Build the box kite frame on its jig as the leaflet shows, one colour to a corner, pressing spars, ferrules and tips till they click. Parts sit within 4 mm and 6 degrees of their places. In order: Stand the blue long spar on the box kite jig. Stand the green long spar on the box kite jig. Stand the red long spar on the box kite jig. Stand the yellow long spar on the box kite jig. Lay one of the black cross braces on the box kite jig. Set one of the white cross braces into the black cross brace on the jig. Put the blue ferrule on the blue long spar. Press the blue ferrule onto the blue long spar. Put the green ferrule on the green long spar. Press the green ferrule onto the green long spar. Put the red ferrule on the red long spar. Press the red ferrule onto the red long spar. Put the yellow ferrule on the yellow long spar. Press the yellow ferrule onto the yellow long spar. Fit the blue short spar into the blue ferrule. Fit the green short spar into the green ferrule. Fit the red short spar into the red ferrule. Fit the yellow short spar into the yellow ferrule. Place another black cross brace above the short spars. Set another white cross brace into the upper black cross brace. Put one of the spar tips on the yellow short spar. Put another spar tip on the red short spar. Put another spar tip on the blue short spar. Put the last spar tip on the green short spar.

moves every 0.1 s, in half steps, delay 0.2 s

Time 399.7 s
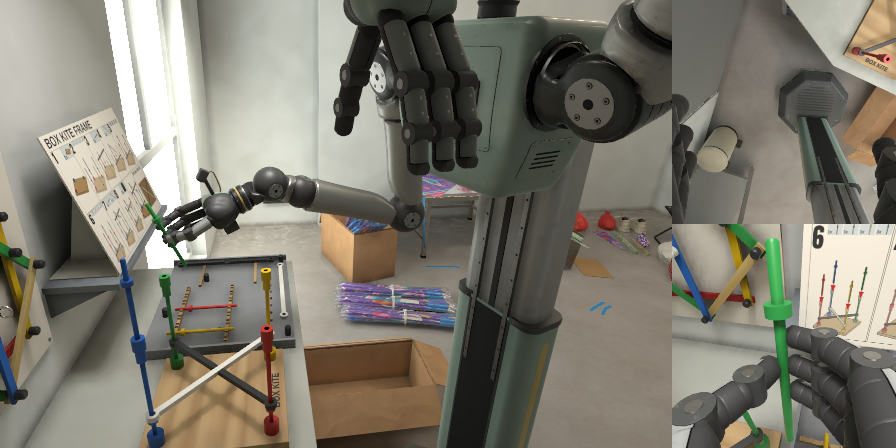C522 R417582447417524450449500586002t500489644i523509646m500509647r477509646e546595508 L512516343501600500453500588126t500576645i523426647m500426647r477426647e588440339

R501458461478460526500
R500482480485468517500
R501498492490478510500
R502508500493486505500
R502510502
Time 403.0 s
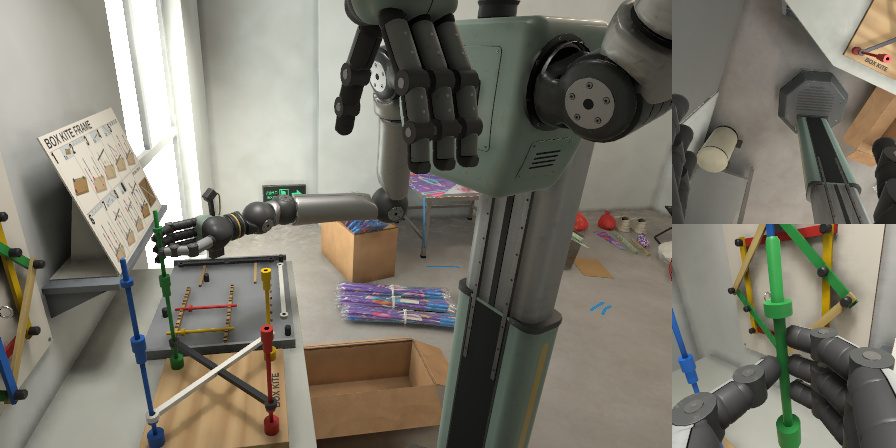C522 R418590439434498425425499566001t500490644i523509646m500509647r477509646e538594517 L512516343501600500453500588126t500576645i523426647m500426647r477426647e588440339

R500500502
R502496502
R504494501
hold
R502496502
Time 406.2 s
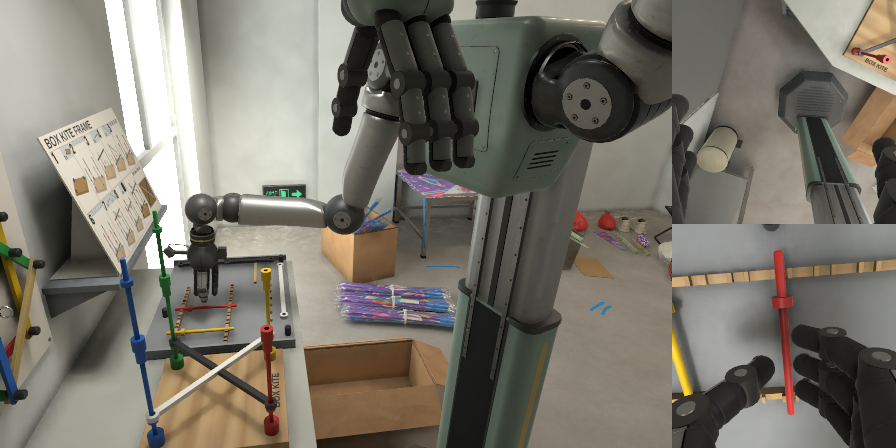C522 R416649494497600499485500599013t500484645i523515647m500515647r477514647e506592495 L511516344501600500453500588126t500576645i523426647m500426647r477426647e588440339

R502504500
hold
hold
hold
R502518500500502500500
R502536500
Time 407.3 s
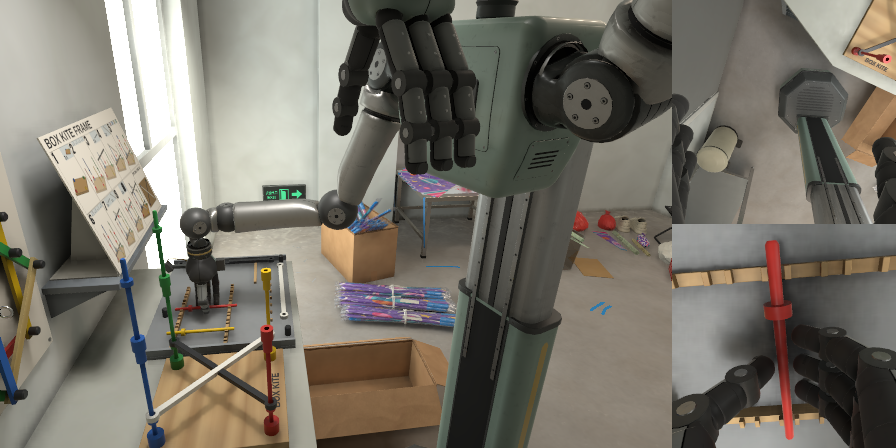C522 R416657494500600500485500599013t500484645i523515647m500515647r477514647e504591499 L512516343501600500453500588126t500576645i523426647m500426647r477426647e588440339

hold
Rt500501500i500498500m500497500r500498500
Rt500505500i500495500m500494500r500495500
Ri500495500r500495500
Rt500505500i500494500m500494500r500495500
Rt500499500i500494500m500498499r500495500
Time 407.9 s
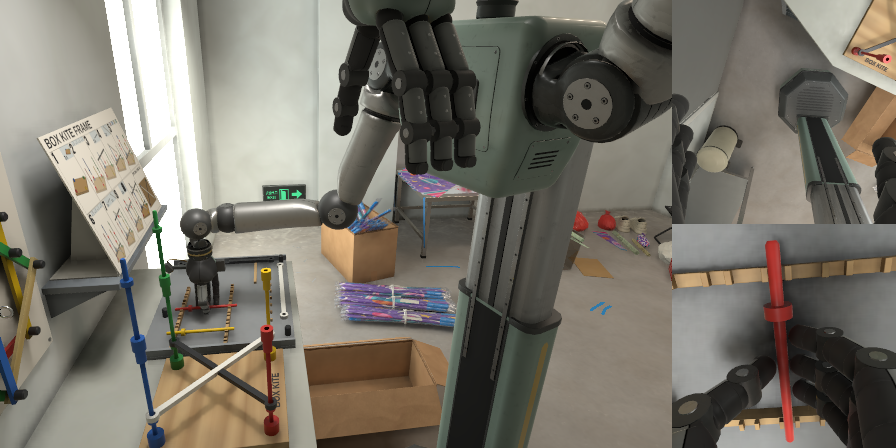C522 R416657493500600500485500599006t500487645i523511647m500511647r477511647e504591499 L512516343501600500453500588126t500576645i523426647m500426647r477426647e588440339

Rt500504498i500498499m500497498r500498499
Rt500512495i500495497m500493497r500494497
Rt500520490i500491495m500489495r500491495
Rt500520489i500490495m500488495r500490495
Rt500520490i500489495
hold
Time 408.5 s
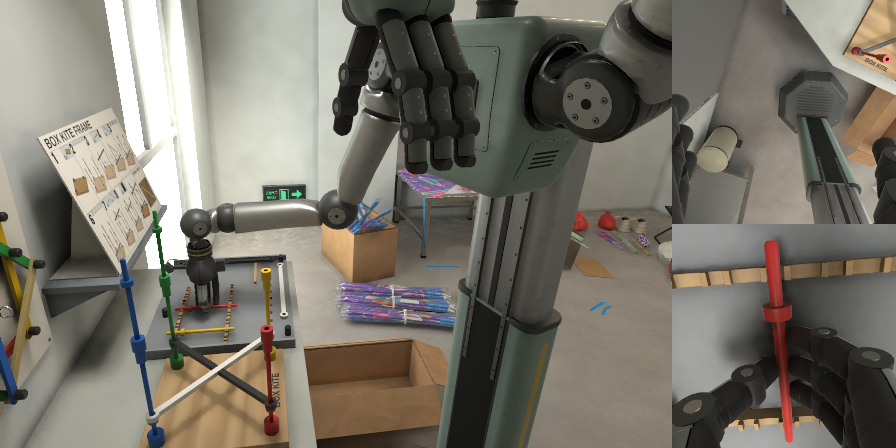C522 R416657493500600500485500599002t500489644i523509646m500509647r477509646e504591499 L512516343501600500453500588126t500576645i523426647m500426647r477426647e588440339

Rr500489495
hold
R502496500
R502488500
R502476500498500502500
R502458498498496513500
R506438491496494523500
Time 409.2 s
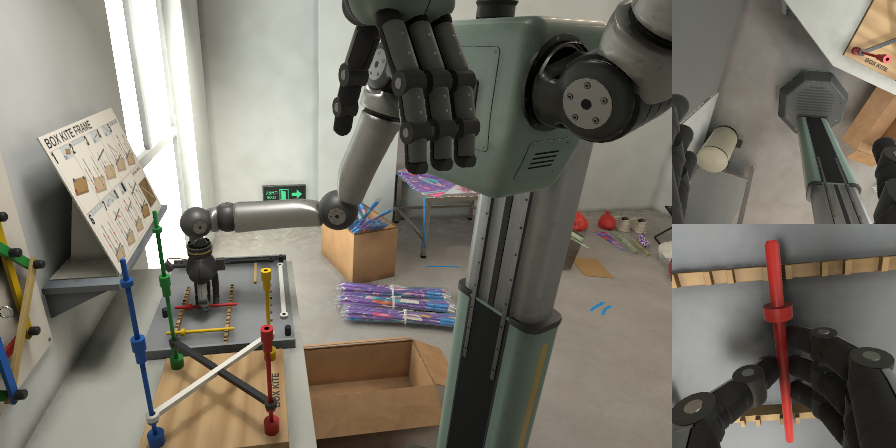C522 R416654493498600500485500599002t500489644i523509646m500509647r477509646e505591497 L512516343501600500453500588126t500576645i523426647m500426647r477426647e588440339

R514416475492490536500
R523404459490486546500
R530404442488486549500
R532412429488486547500e591508496
R531422421488488545500e585506546
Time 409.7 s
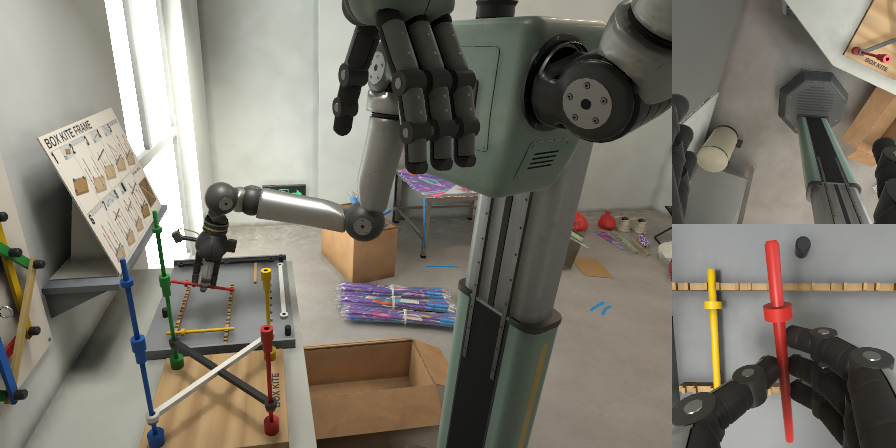C522 R420633485465593491475500597002t500489644i523509646m500509647r477509646e526596489 L512516343501600500453500588126t500576645i523426647m500426647r477426647e588440339

R532430417487488541500e574500598
R534438417486488537500e556490630
R535446421486490533500e529476637
R537452422485490529500e507472619
R543452421487490529500e516482558
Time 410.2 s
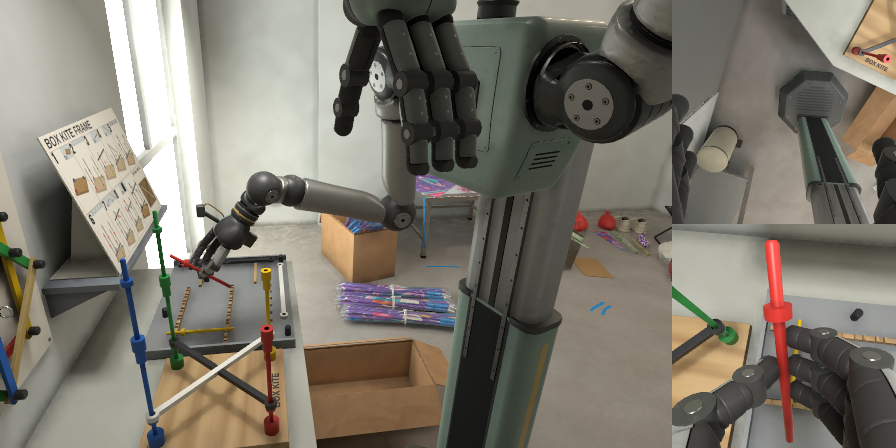C522 R428613462435573477465499594002t500489644i523509646m500509647r477509646e543594515 L512516343501600500453500588126t500576645i523426647m500426647r477426647e588440339

R547450421487490529500e533496502
R552444418487490531500e542502474
R555442419487492531500e546502461
R559440418487492529500
R561444420487492527500
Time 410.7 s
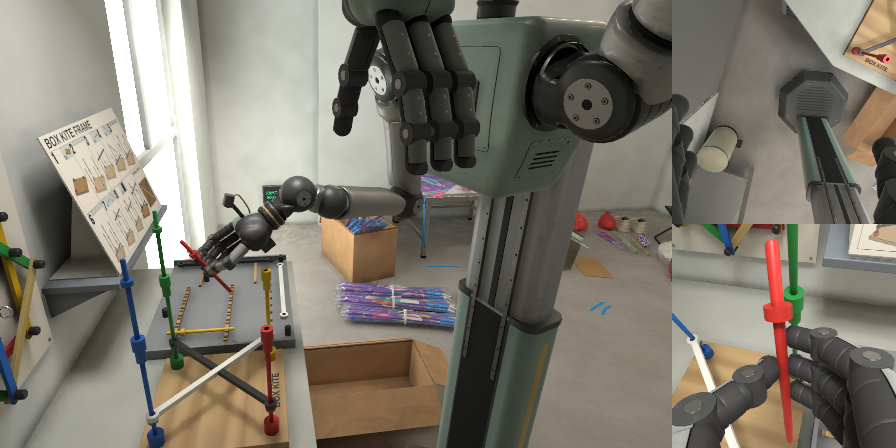C522 R442596437421547461456500590002t500489644i523509646m500509647r477509646e552592518 L512516343501600500453500588126t500576645i523426647m500426647r477426647e588440339

R563444422487492527500
R567444421487492527500
R567444421484492525500
R567448423484492523500
R569450421486492523500
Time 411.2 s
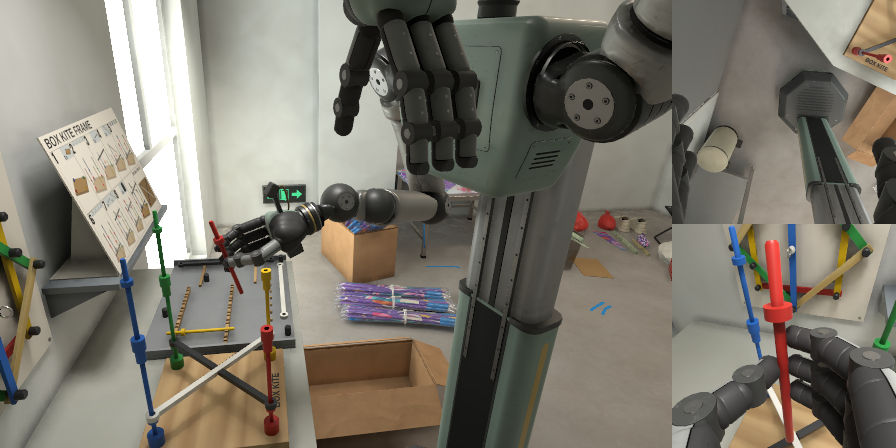C522 R458582416416523452450500587002t500489644i523509646m500509647r477509646e566590507 L512516343501600500453500588126t500576645i523426647m500426647r477426647e588440339

R568458425486492523500
R557476441487492519500
R541494458490494514500
R522510478
R509518492497498505500
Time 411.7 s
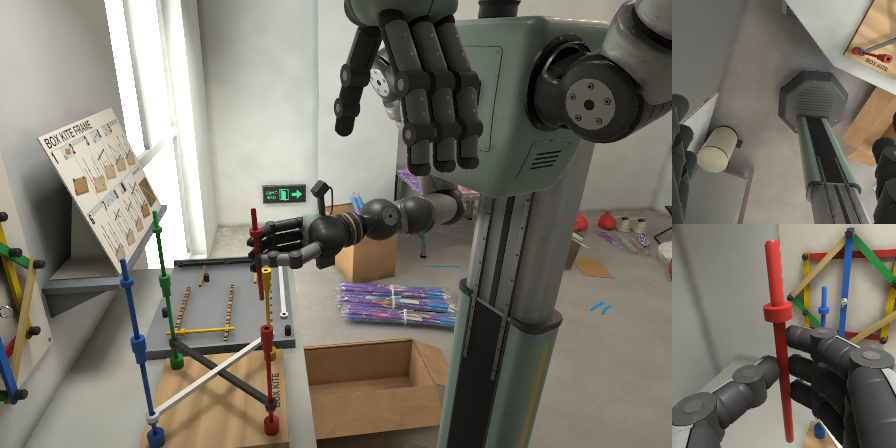C522 R475574397417501445445500583002t500489644i523509646m500509647r477509646e571589502 L512516343501600500453500588126t500576645i523426647m500426647r477426647e588440339

R502514500
hold
R501502504
hold
hold
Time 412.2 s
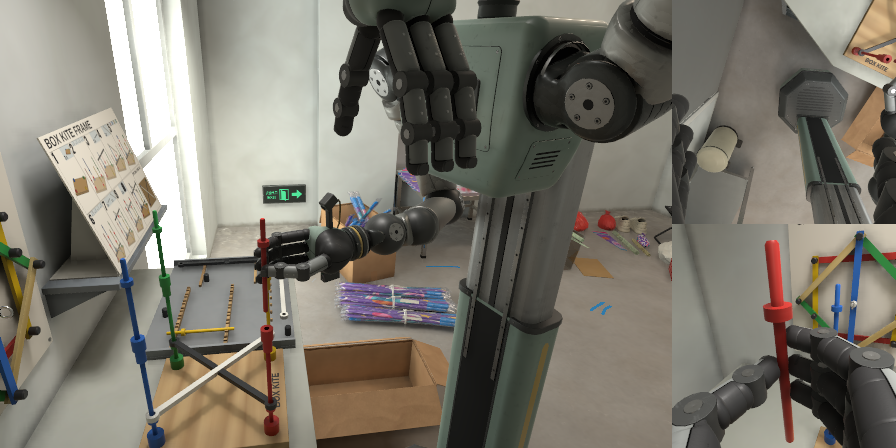C522 R475576396417500444444500583002t500489644i523509646m500509647r477509646e570589503 L512516343501600500453500588126t500576645i523426647m500426647r477426647e588440339

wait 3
R499498506
hold
hold
R503522508500500498500
R506542509
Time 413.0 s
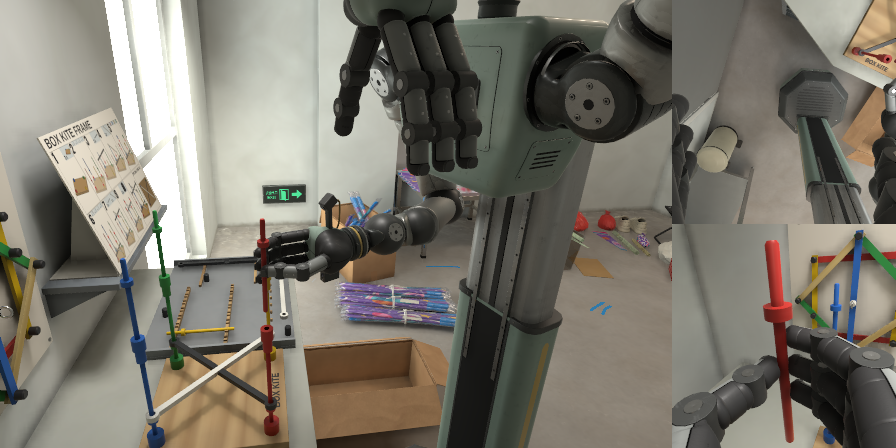C522 R475576397417500444444500583002t500489644i523509646m500509647r477509646e570589503 L512516343501600500453500588126t500576645i523426647m500426647r477426647e588440339

R503536506500500498500
R498520500e490504500
R496510499e489506498
R496508499e493504497
R498506502t500518491e498502498
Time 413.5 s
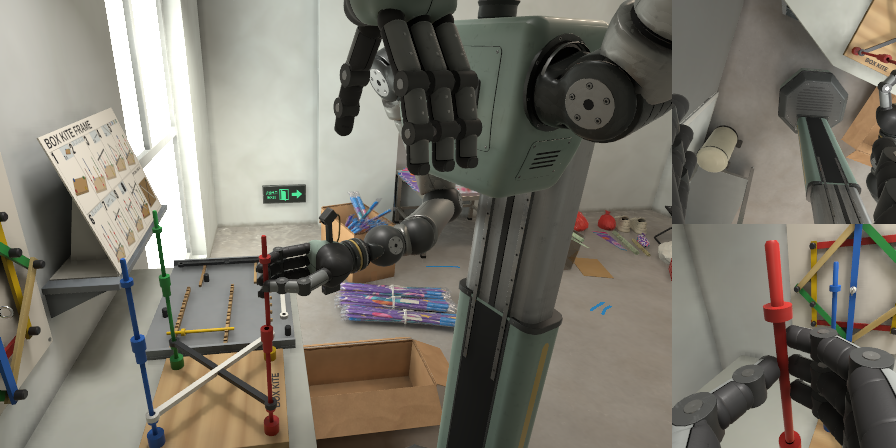C522 R475584397417501444444501583002t500489644i523509646m500509647r477509646e569589505 L512516343501600500453500588126t500576645i523426647m500426647r477426647e588440339

R503504504e498500500
hold
hold
R501500504
hold
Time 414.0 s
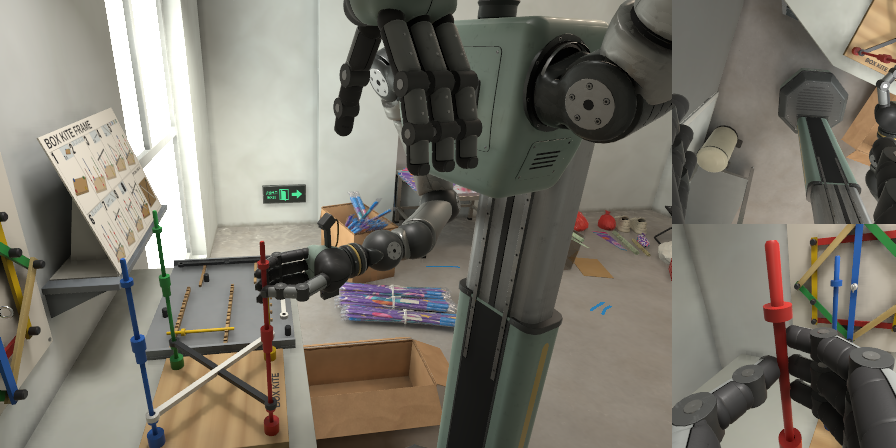C522 R475586397417501444444501583002t500489644i523509646m500509647r477509646e568589505 L512516343501600500453500588126t500576645i523426647m500426647r477426647e588440339

R500502502t500521489i500487494m500486494r500487495
R500512502t500524487i500485493m500485493r500486494
R503520504
R503522504t500524486r500486493
R501522504
R501518504
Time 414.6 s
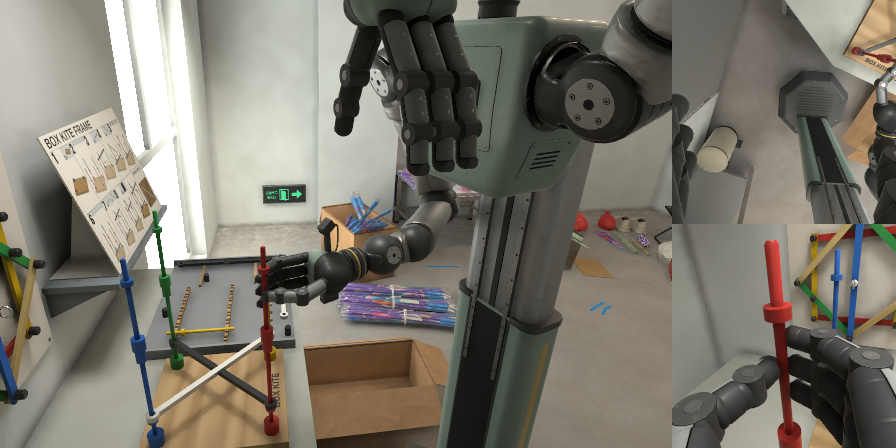C522 R475590397417501444444501583001t500489644i523508646m500509647r477509646e568590506 L512516343501600500453500588126t500576645i523426647m500426647r477426647e588440339

R503522504
R501516504
R500506502504500497500t500525486i500486494m500485493r500486494
R500500502
R501496504
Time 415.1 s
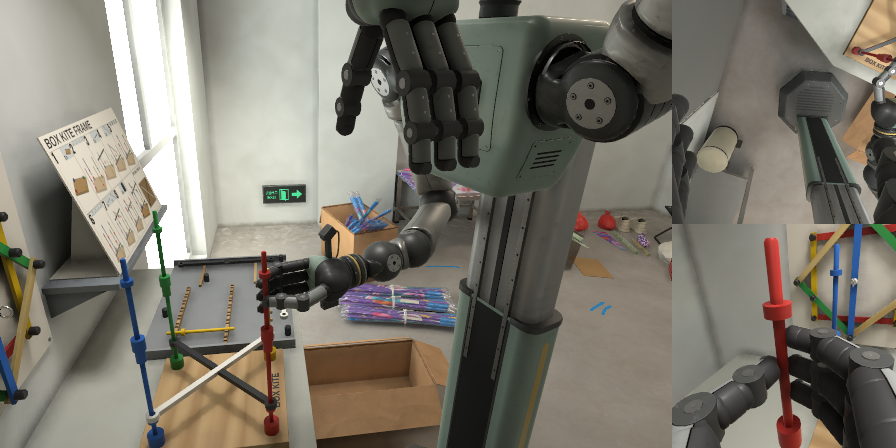C522 R475590397417500444444501583001t500489644i523509646m500509647r477509646e568590506 L512516343501600500453500588126t500576645i523426647m500426647r477426647e588440339

R503496504
R503496504
hold
hold
R503496504t500519490i500489495m500488495r500489495
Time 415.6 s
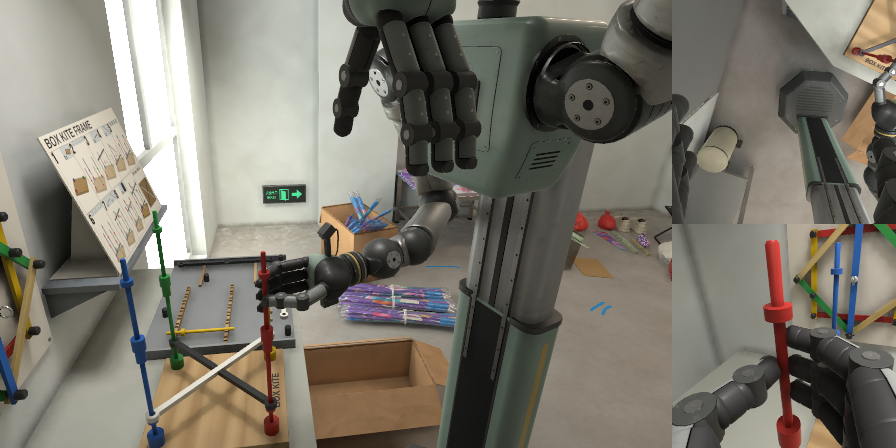C522 R475590397417501444444500583001t500489644i523509646m500509647r477509646e568590506 L512516343501600500453500588126t500576645i523426647m500426647r477426647e588440339

R503496506t500507497i500496498m500496498r500496498
R505496507t500499500i500501500m500501500r500501500
R510496508
R524496518i500501500m500501500r500501500
R532498531t500500499
R509494551502504498500t500497500i500504500m500504500r500504500
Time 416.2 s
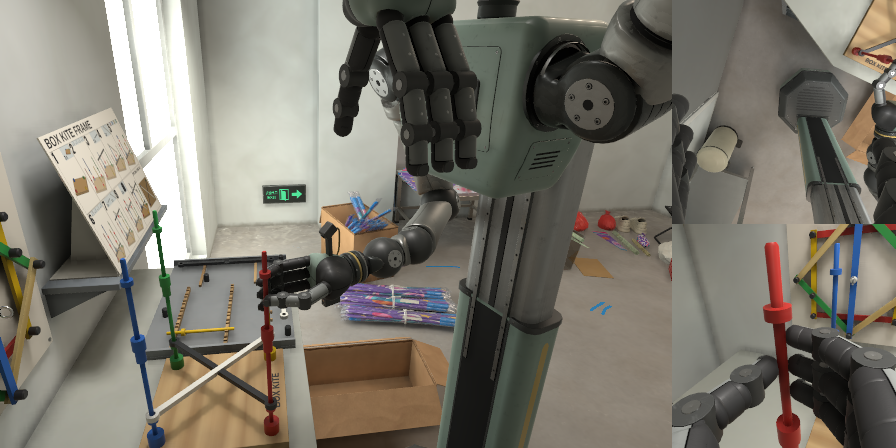C522 R477589399417501444444500583005t500488644i523510647m500510647r477510647e570588508 L512516343501600500453500588126t500576645i523426647m500426647r477426647e588440339

R471486564503508495500
R429486557508510488500t500497501
R400490544511510482500
R394500543514512475500e455526465
R402512552517512471500
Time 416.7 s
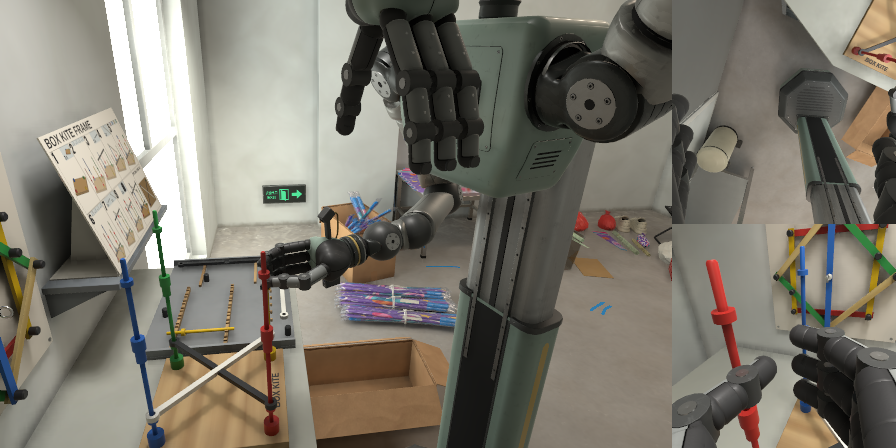C522 R468587411414509449449500586011t500485644i523514647m500514647r477514647e568589511 L512516343501600500453500588126t500576645i523426647m500426647r477426647e588440339

R414528564518512464500
R425542570519514460500
R434552577519514458500
R443560577519512456500
R449566578518514454500
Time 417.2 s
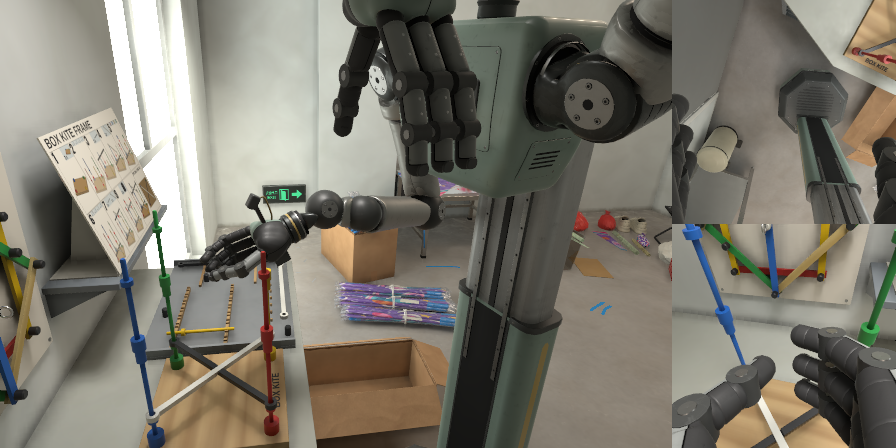C522 R443595428418544464460500592012t500484645i523514647m500514647r477514647e555594501 L512516343501600500453500588126t500576645i523426647m500426647r477426647e588440339

R455570577518514452500
R459574576518512450500e384510498
R459576576516512450500e369502528
R459580578516514450500
R463584576513514449500
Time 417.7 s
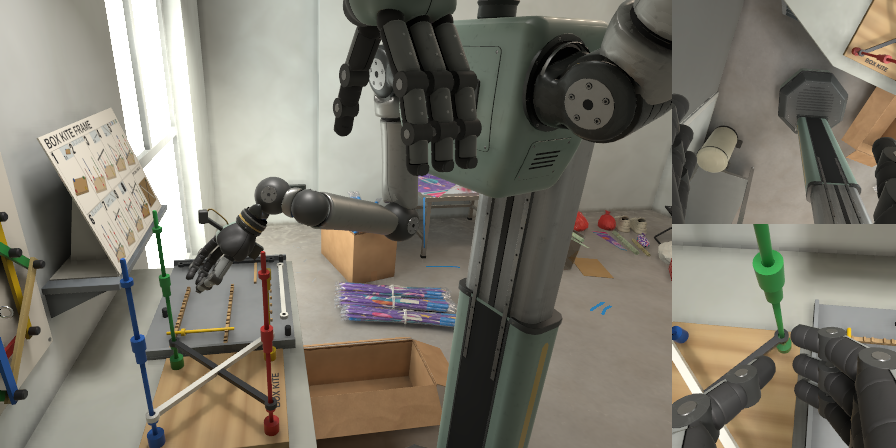C522 R430615449442580482471500596012t500484645i523514647m500514647r477514647e532597496 L512516343501600500453500588126t500576645i523426647m500426647r477426647e588440339

R465588567513514447500
R471592554511512449500
R478580538509508458500
R491566520506506466500
R498546511504504477500
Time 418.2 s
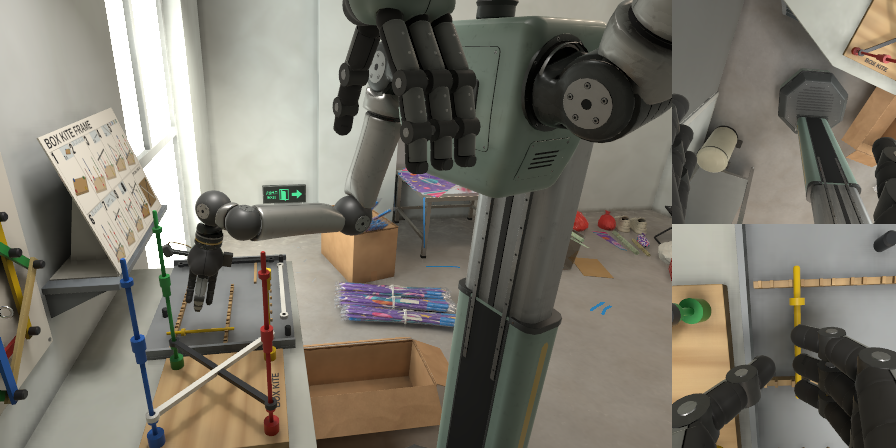C522 R421640466485599497483500599012t500484645i523514647m500514647r477514647e508592493 L512516343501600500453500588126t500576645i523426647m500426647r477426647e588440339

R501532506502502487500
R503518504501502496500
R502508502
hold
hold
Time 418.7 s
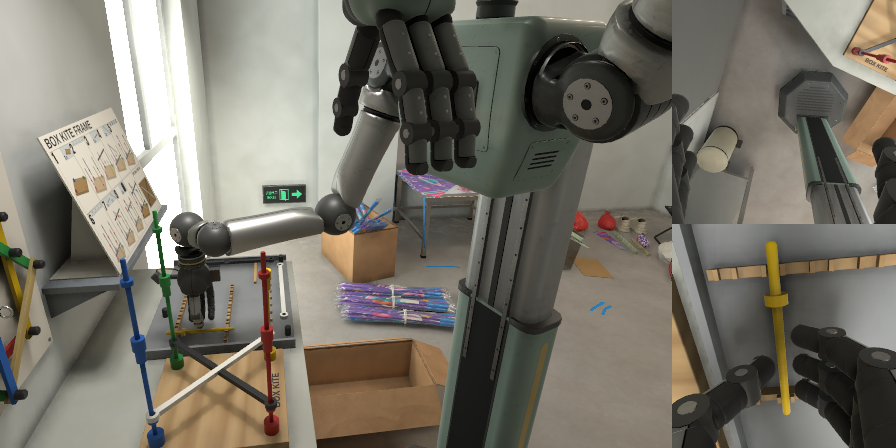C522 R420651468501600500486500599012t500484645i523514647m500514647r477514647e503590488 L512516343501600500453500588126t500576645i523426647m500426647r477426647e588440339

hold
hold
R502500500
R504498499
R504498499
hold
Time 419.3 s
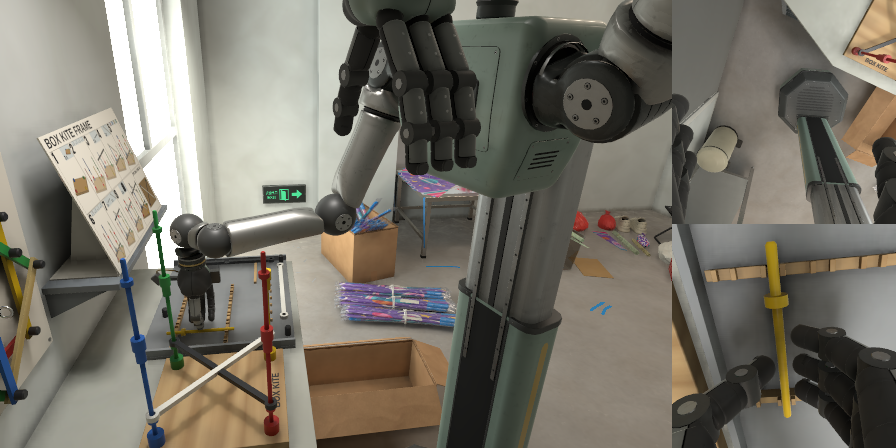C522 R420651468500600500486500599012t500484645i523514647m500514647r477514647e503590488 L512516343501600500453500588126t500576645i523426647m500426647r477426647e588440339

hold
hold
R498516500500498502500
R498532498
R502530498
R502516500
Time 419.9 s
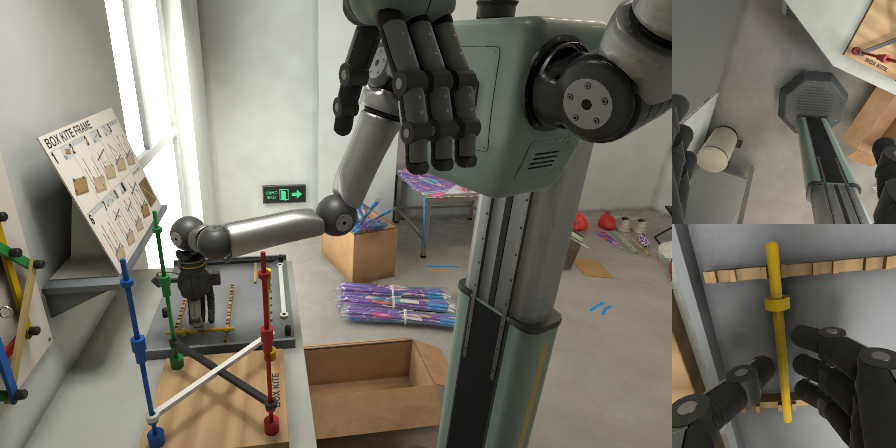C522 R420655468500600500485500599012t500484645i523514647m500514647r477514647e504590485 L512516343501600500453500588126t500576645i523426647m500426647r477426647e588440339

hold
R502500500
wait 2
Rt500501500i500498500m500498500r500498500
Rt500505500i500495500m500494500r500495500
Ri500495500
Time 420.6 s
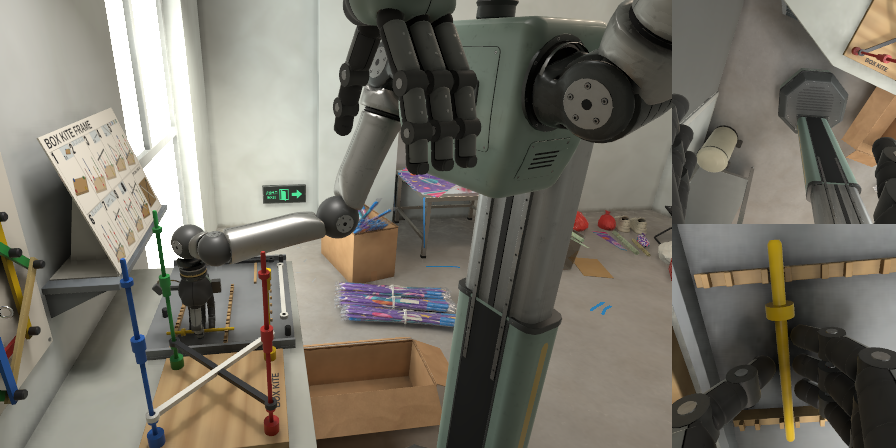C522 R420657467500600500485500599011t500485645i523513647m500513647r477513647e504590483 L512516343501600500453500588126t500576645i523426647m500426647r477426647e588440339

Rt500505500i500495500m500494500r500495500
Rt500501500i500499500m500498500r500499500
Rt500508496i500496498m500495497r500496498
Rt500515492i500492496m500491495r500492496
Rt500520489i500489495m500488494r500489495
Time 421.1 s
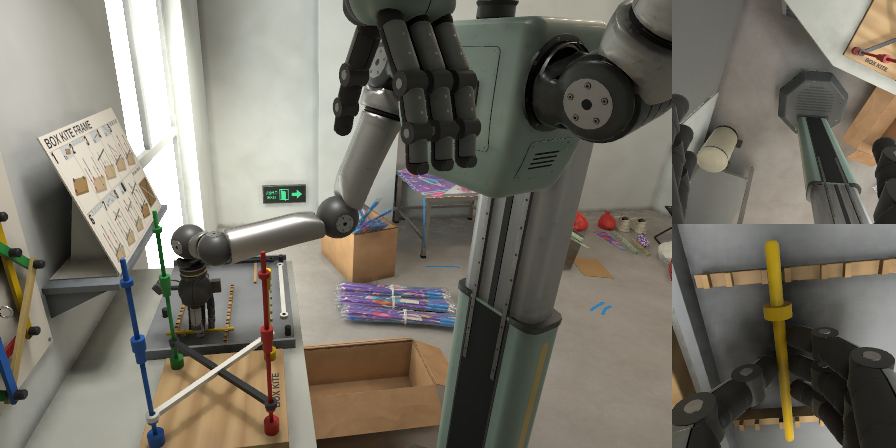C522 R420657467499600500485500599004t500488645i523510647m500510647r477510647e504590483 L512516343501600500453500588126t500576645i523426647m500426647r477426647e588440339

hold
hold
R500488502
R500476502
R500456502499500504500
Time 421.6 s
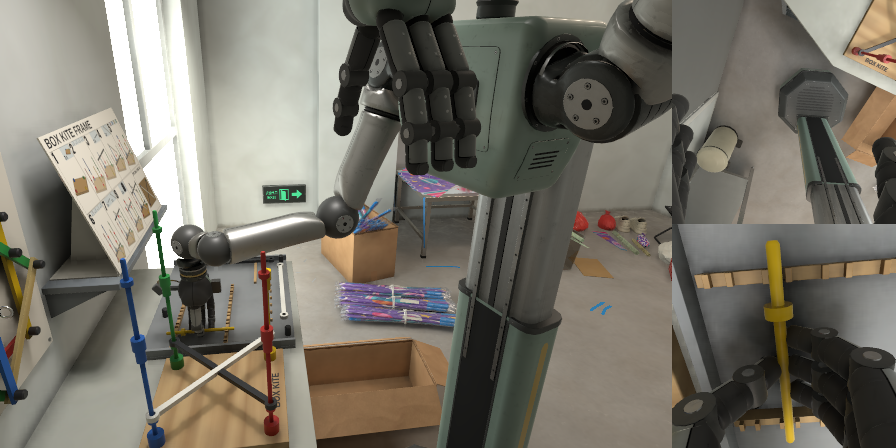C522 R420656467499600500485500599002t500489644i523509646m500509647r477509646e504590484 L512516343501600500453500588126t500576645i523426647m500426647r477426647e588440339

R500436502499500506500
R504412501498498511500
R506394497497498515500
R508386490496498521500
R512388486495496527500
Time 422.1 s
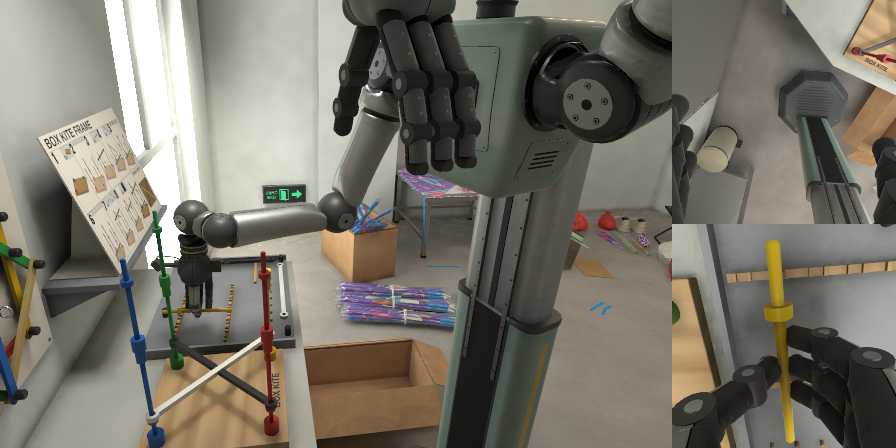C522 R420636467490600499484500599002t500490644i523509646m500509647r477509646e503591498 L512516343501600500453500588126t500576645i523426647m500426647r477426647e588440339

R516390477492496536500
R519398470492494544500
R524414463489494553500
R529430458488494557500
R535440457486494559500
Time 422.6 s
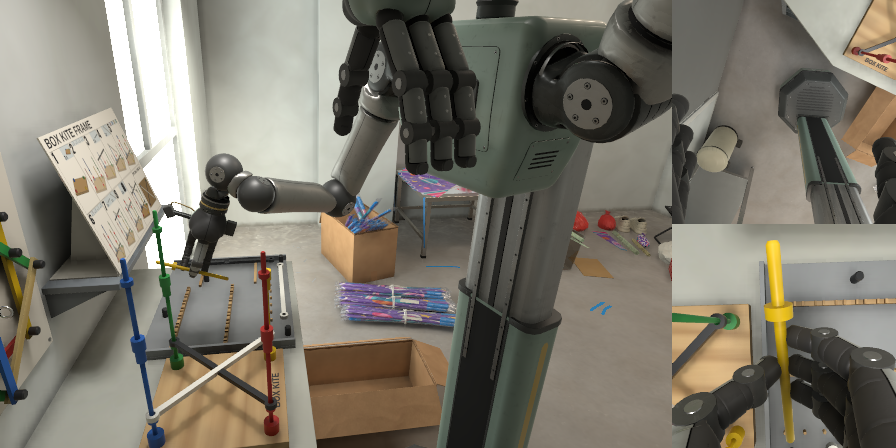C522 R424608459455589491480499598002t500490644i523509646m500509647r477509646e506589517 L512516343501600500453500588126t500576645i523426647m500426647r477426647e588440339

R540442460484492560500e520484555
R553442464484492558500e545502526
R568440470486492557500e602522504
R585436477486494555500e640520510
R595434485485496553500e621500529
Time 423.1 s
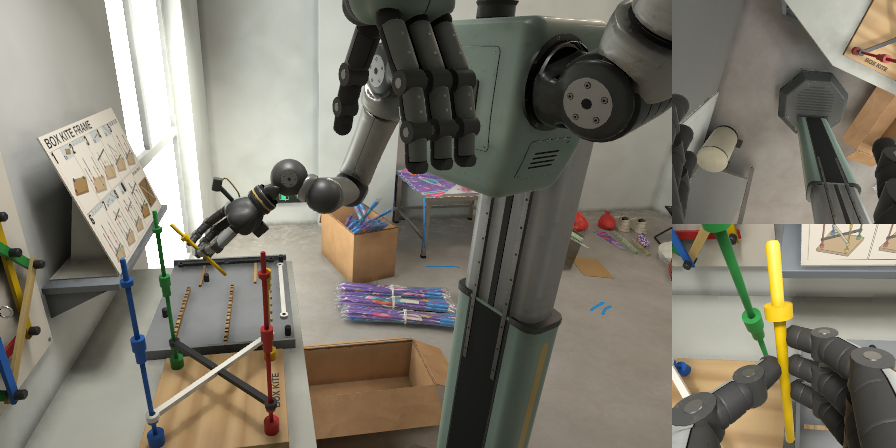C522 R439590448415546475472499596002t500490644i523509646m500509647r477509646e520589529 L511516343501600500453500588126t500576645i523426647m500426647r477426647e588440339

R598438493484496550500e587482543
R595446497485494543500e567476547
R581456500488494537500
R563470501491498530500
R543490500493498519500
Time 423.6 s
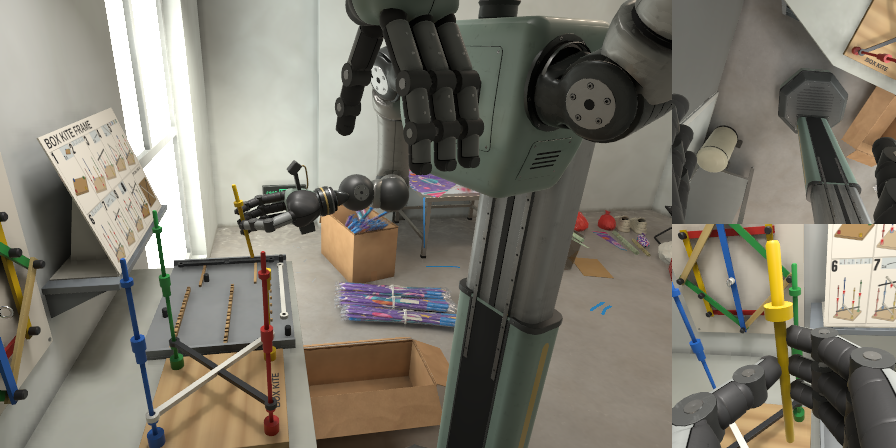C522 R461576446406511468468500595002t500490644i523509646m500509647r477509646e544585539 L512516343501600500453500588126t500576645i523426647m500426647r477426647e588440339

R526506499496498511500
R512510500
R504508501499500504500
hold
hold
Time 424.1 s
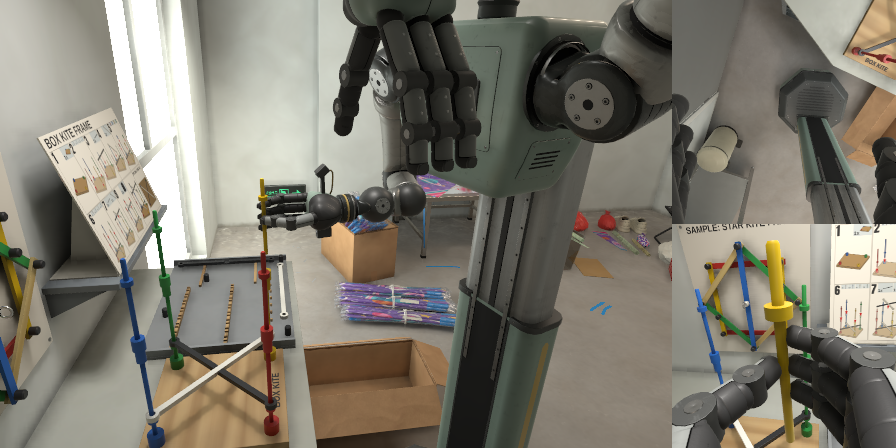C522 R468576446406500467467500594002t500490644i523509646m500509647r477509646e547583542 L512516343501600500453500588126t500576645i523426647m500426647r477426647e588440339

hold
R505524503500500498500
R505544503t500518491i500489495r500489495
R502538502
R496520501
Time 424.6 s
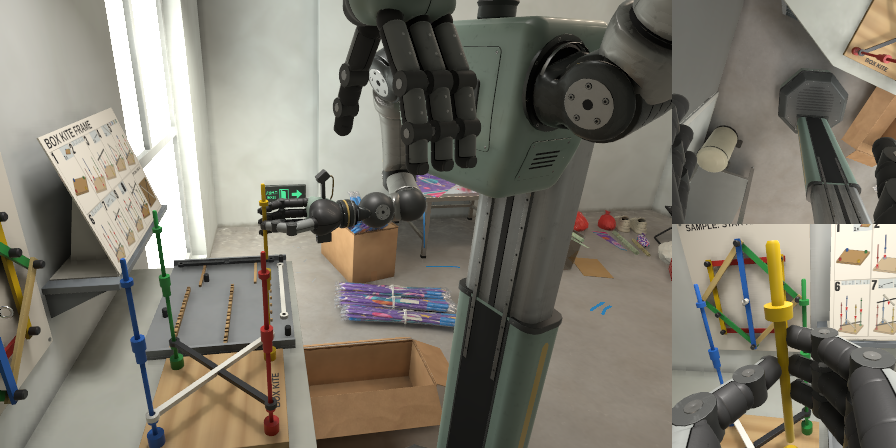C522 R468581446406500467467500594002t500490644i523509646m500509647r477509646e547582543 L512516343501600500453500588126t500576645i523426647m500426647r477426647e588440339

R494510499
R496508499
R500506500
R502506502
hold
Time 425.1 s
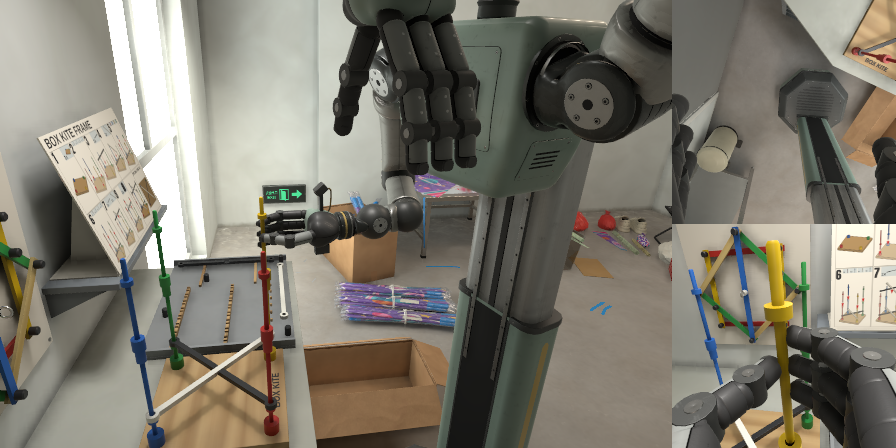C522 R467585445406500467467500594002t500490644i523509646m500509647r477509646e546583542 L512516343501600500453500588126t500576645i523426647m500426647r477426647e588440339

hold
hold
R503510504t500522488i500486494m500485494r500487494
R505522503t500523487i500485493m500485493r500486493
R502526502
R502522502t500524487m500485493
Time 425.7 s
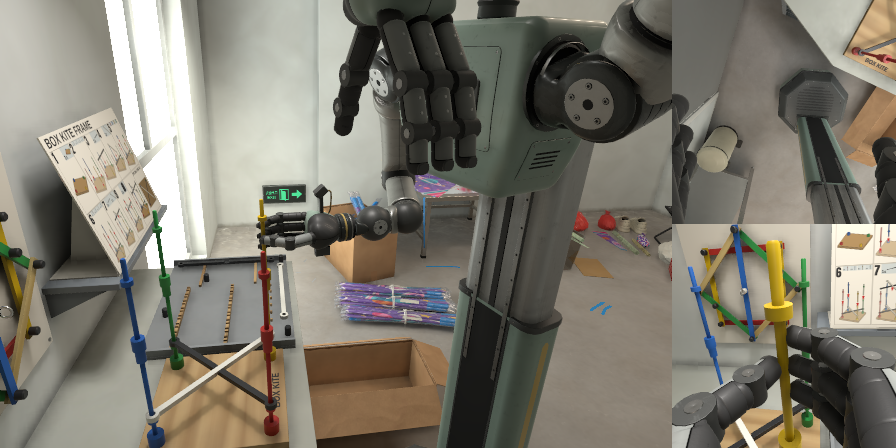C522 R467588446406500467467500594002t500490644i523509646m500509647r477509646e547583542 L512516343501600500453500588126t500576645i523426647m500426647r477426647e588440339

R502518502
R502520502e495502497
R502512502t500525485r500487494e494502499
R502506502
R500500502501500496500
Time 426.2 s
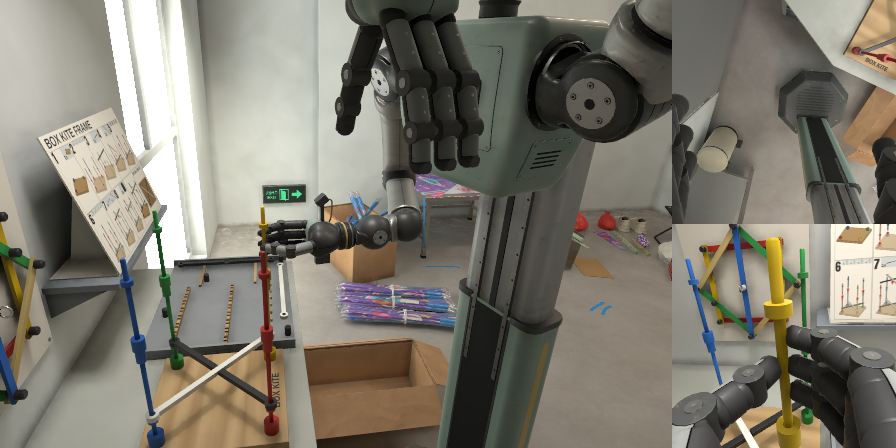C522 R467590446405499467467501595001t500490644i523509646m500509647r477509646e546583542 L512516343501600500453500588126t500576645i523426647m500426647r477426647e588440339

R500496502
R502496502
hold
hold
hold
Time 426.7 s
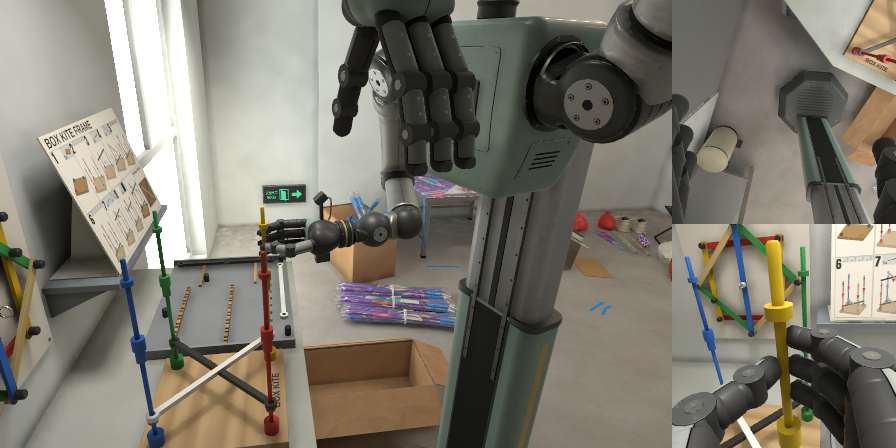C522 R467590446405501467467501595001t500490644i523509646m500509647r477509646e546583542 L512516343501600500453500588126t500576645i523426647m500426647r477426647e588440339

R503496504t500519490i500489495m500488495r500489495
R505496503t500507498i500496499m500496499r500496499
R507496503500500502500t500499500i500501500m500501500r500501500
R511496504
R526496510t500500499m500501499r500501499
R540498517502496498500t500500499i500501499
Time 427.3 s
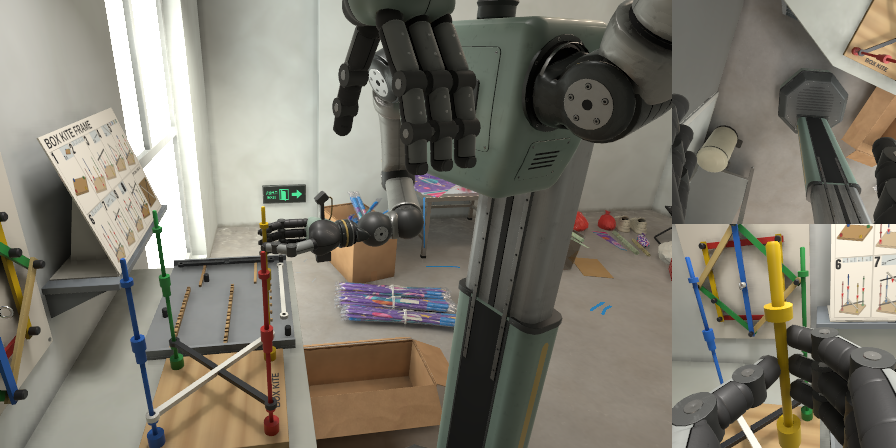C522 R468590446405500467467500595005t500488645i523511647m500510647r477510647e547583542 L512516343501600500453500588126t500576645i523426647m500426647r477426647e588440339

R536500522508476486500t500497500i500504500m500505500r500504500
R521502525512458477500t500492501i500508500m500508500r500507501
R507504527513462479500r500507501e428410600
R500504524511470484500e450418572
R502504520510474488500e451422557
